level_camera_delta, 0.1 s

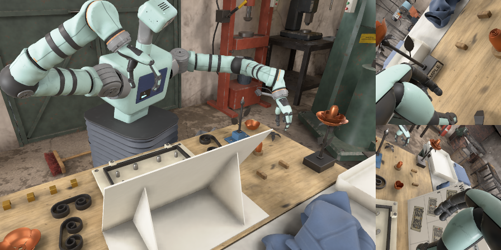R -121 243 697, 0 100 0, 99 0 -17, 50, tips 13 8 104, 18 70 105, 4 70 105. L 389 501 945, 3 100 -4, -35 4 93, 20, tips 13 -17 104, 13 -62 105, 6 -36 62. Base. Camera 576, 0 47 88, 100 -1 0

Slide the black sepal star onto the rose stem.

R500500501500500500499t500500500m500500500 L487492531500484501499t500500500m500500500 B500500500
